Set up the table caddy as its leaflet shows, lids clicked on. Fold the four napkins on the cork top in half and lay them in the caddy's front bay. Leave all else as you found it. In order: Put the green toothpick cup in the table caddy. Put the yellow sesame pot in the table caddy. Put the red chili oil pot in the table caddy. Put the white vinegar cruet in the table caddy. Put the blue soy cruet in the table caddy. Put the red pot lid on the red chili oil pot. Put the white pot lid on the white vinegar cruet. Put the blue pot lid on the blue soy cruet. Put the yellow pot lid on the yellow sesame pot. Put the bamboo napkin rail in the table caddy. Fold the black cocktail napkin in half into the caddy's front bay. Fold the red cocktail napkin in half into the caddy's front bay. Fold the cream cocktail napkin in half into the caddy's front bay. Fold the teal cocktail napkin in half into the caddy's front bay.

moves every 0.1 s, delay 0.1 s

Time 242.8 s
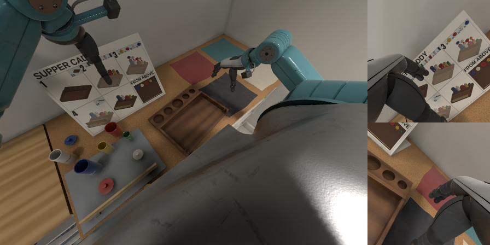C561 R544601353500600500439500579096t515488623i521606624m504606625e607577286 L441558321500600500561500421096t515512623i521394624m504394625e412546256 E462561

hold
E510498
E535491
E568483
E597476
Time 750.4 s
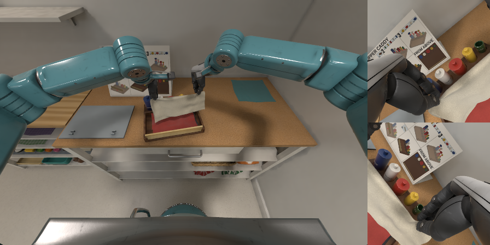C552 R514585354500600501460499591000t515533624i521545624m507544624e588536296 L469584344500600501515500401000t515461624i522454624m503456624e404547294 E500552

R492514484499501500500 L491512490499501500500
R493512486 L492511492500501500500
R494509489 L493509493500501500500
R496507491500500500500 L494507494500501500500
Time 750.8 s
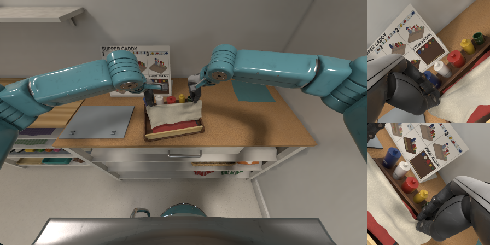C552 R511590348500600500461500592000t515533624i521545624m507544624e588538296 L465589340500600501513501401000t515461624i522454624m503456624e399549291 E500552

R497506494 L496505496
R498504496 L498503498
hold
hold
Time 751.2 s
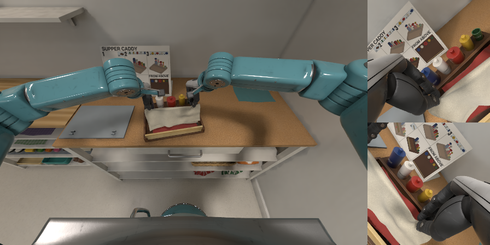C552 R509593345500600501461499592000t515533624i521545624m507544624e588540296 L464591338500600501512501401000t515461624i522454624m503456624e397551289 E500552

L499500500
R500500500
hold
hold
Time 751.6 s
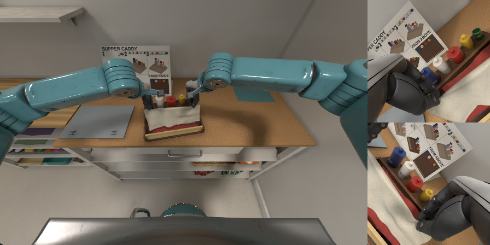C552 R509593345500600500461499592000t515533624i521545624m507544624e588540296 L463591338500600501512501401000t515461624i522454624m503456624e397551289 E500552

hold
hold
hold
hold
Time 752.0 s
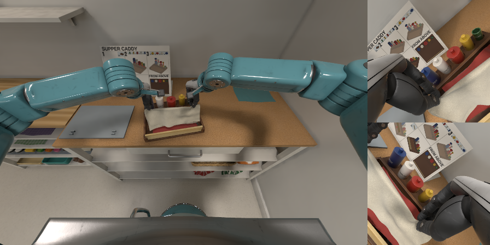C552 R509593345500600500461500592000t515533624i521545624m507544624e588540296 L463591338500600501512501401000t515461624i522454624m503456624e397551289 E500552

hold
hold
hold
R500501500 L500501500
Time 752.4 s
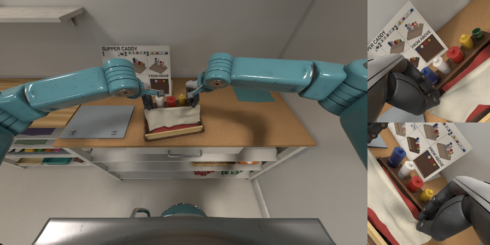C552 R509593345500600500461500592000t515533624i521545624m507544624e588540296 L463591338500600501512501401000t515461624i522454624m503456624e397551289 E500552

R500503500 L500503500
R500505499 L500505500
R500506499 L500506499
R500507499 L500508499
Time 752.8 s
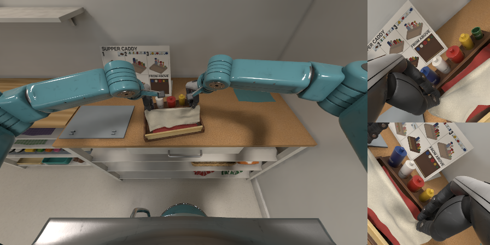C552 R509594344500600500461500592000t515533624i521545624m507544624e588541296 L463593338500600501512501401000t515461624i522454624m503456624e397551289 E500552

R500509499 L499510500
R500510500 L499511501
R500511503 L499511502e499502499
R499509506 L499511504e499501500
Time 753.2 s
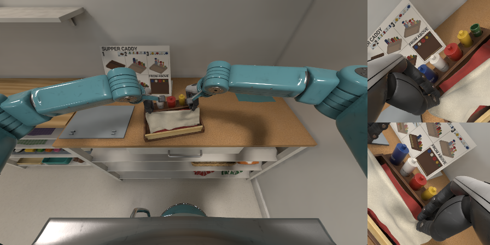C552 R509598344500600500461500592000t515533624i521545624m507544624e588543296 L463597338500600500512500401000t515461624i522454624m503456624e397553289 E500552

R498508508e495501502 L498510506
R498507509 L498508508
R499506509 L498507509
R499506508 L498506509
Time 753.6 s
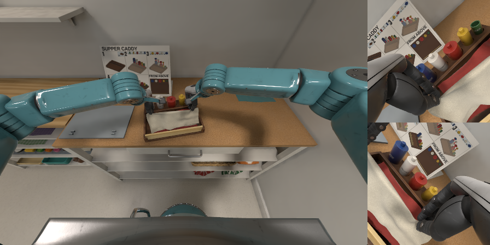C552 R508602348500600500461500592000t515533624i521545624m507544624e585544297 L463601342500600500512500401000t515461624i522454624m503456624e397554289 E500552

R498505508 L498505509
R498504507 L498504507
R499503505 L499503505
R500502503 L500502503
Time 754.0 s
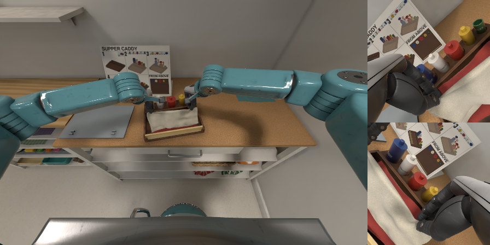C552 R508603351500600500461500592000t515533624i521545624m507544624e584545298 L462603344500600500512500401000t515461624i522454624m503456624e398555289 E500552

R500502502 L500502502
hold
hold
hold
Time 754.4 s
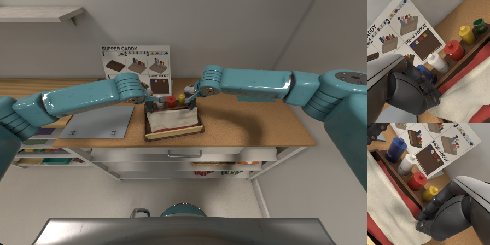C552 R508604352500600500461500592000t515533624i521545624m507544624e583546298 L462604345500600500512500401000t515461624i522454624m503456624e398555289 E500552

hold
hold
R500498500 L500499500
R501497499 L500497499
R501495498 L500495498
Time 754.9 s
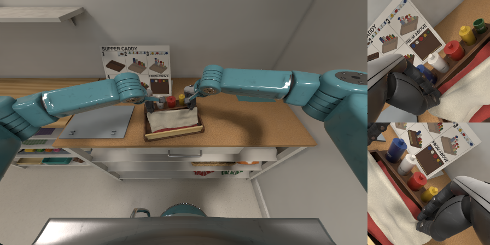C552 R508604351500600500461500592000t515533624i521545624m507544624e583546298 L462603345500600501512501401000t515461624i522454624m503456624e398555289 E500552

R501493497 L500494497
R501491495 L501493495
R502491493 L501492493
R502492490 L501493491
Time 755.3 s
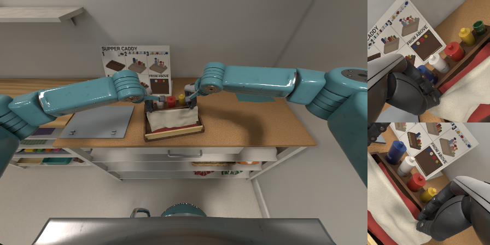C552 R508600350500600501461499592000t515533624i521545624m507544624e584544297 L462601343500600501512501401000t515461624i522454624m503456624e398554289 E500552

R502494487 L502495489
R503496486 L502497488
R503497486 L502498488
R503497487 L503498488
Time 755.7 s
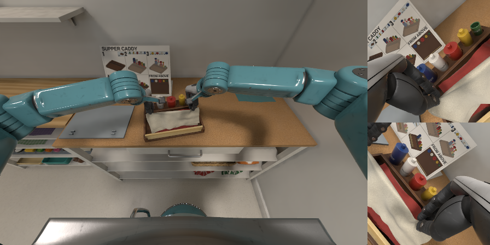C552 R509598344500600501461499592000t515533624i521545624m507544624e587543296 L463599339500600501512501401000t515461624i522454624m503456624e397554289 E500552

R503497489 L502498490
R502498491 L502499492
R501499493e503495499 L501499493
R501499495 L501499495
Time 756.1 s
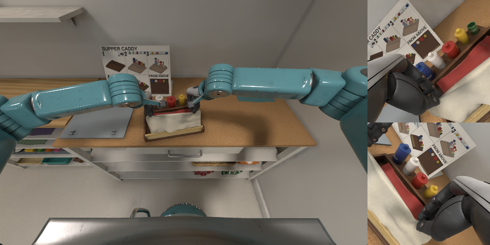C552 R510597340500600501461499592000t515533624i521545624m507544624e590543295 L464598335500600501512501401000t515461624i522454624m503456624e396554288 E500552

R501499497 L500499497
R501502498 L500501499
R500504500 L500503501
R500506502 L499505502
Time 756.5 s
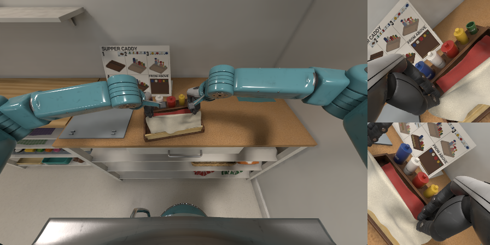C552 R510597339500600501461499592000t515533624i521545624m507544624e590541295 L464598333500600501512501401000t515461624i522454624m503456624e396554288 E500552

R499507504 L499506504
R499508508 L498507507
R498509511 L498507509
R498509512 L498507511
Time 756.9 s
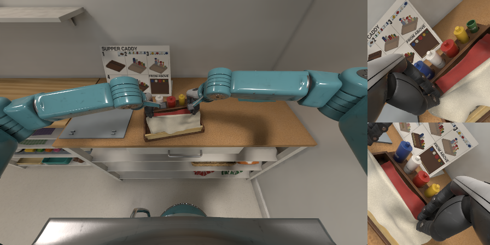C552 R509601342500600500461500592000t515533624i521545624m507544624e588544296 L464601336500600500512500401000t515461624i522454624m503456624e397555288 E500552

R498508513 L498508511
R498508512 L498508510e500499501
R498509510 L498507509
R499509507 L498506507
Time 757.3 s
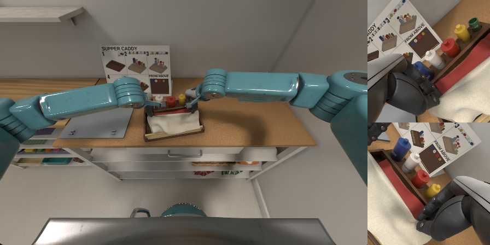C552 R509604346500600500461500592000t515533624i521545624m507544624e586545297 L463604340500600500512500401000t515461624i522454624m503456624e397555288 E500552

R499507505 L499506504
R499505503 L499505503
R499503502 L499503502
hold
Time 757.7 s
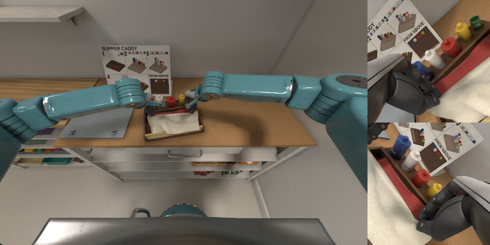C552 R508607348500600500461500592000t515533624i521545624m507544624e585547297 L463606342500600500512500401000t515461624i522454624m503456624e398556288 E500552

hold
hold
hold
hold
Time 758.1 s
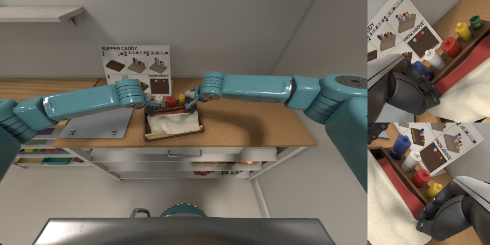C552 R508607348500600500461500592000t515533624i521545624m507544624e585547297 L462606342500600501512501401000t515461624i522454624m503456624e397556288 E500552

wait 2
R500501502 L500501502
R500503504 L500503503501501500500
R500505505501501500500 L499505505502501500500
R499506507 L498506507502500500500
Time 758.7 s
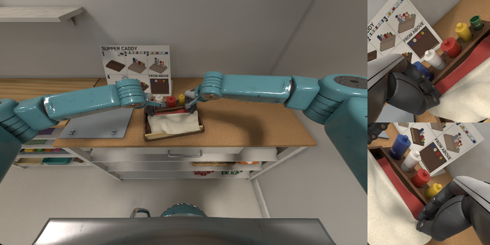C552 R508607349500600501461500592000t515533624i521545624m507544624e584548297 L463607343500600501511501401000t515461624i522454624m503456624e398557288 E500552

R499507510502500501500 L498508509503500500500
R499509512 L499510511504500501500
R498510513502500501500 L499512512504500501500
R498510514502500501500e493504501 L498512513505500501500
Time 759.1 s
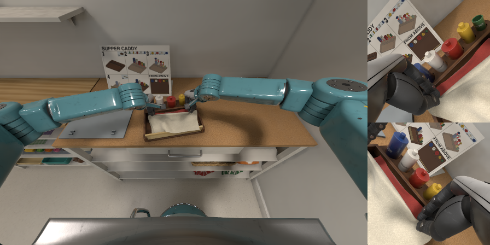C552 R508610353499600502461497592000t515533624i521545624m507544624e583550297 L462610347499600505511505401000t515461624i522454624m503456624e398558288 E500552

R498512514503500501500e493505501 L498513513505500500500
R498512514503500501500 L498513513506500500500
R498513513503500501500t503522492 L497513513507500501500
R498512513503500501500 L498512513507500501500
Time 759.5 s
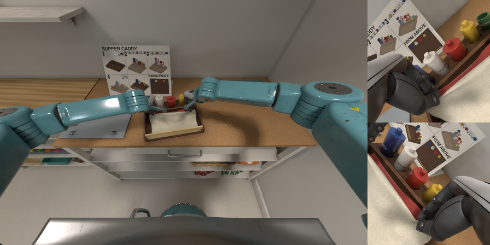C552 R507615359498600506462494592000t515533624i521545624m507544624e579553298 L461615352499599512511512401000t515462624i522454624m503456624e400562288 E500552

R498513512503500502500 L498513513507500501500
R499513513 L498513513507500501500
R499512511502500501500 L498512511506500500500
R499511509503500501500 L498511510505500500500
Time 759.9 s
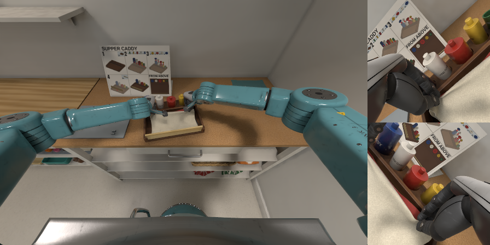C552 R506622365496599510462490592000t515533624i521545624m507544624e575557298 L460621359497597523511523403000t515462624i522454624m503456624e402566287 E500552

R499510507 L499510508504500500500
R500508506 L499508506503500501500
R499505504501500500500 L499505504
R500504502 L499503502501500500500
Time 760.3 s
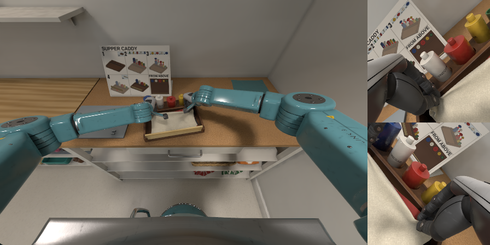C552 R505625368495599512462487592000t515533624i521545624m507544624e573560298 L460625362496596528511528405000t515462624i522454624m503456624e403569287 E500552

R500502501 L500501501
hold
hold
hold
R500502500 L500502500e501498501
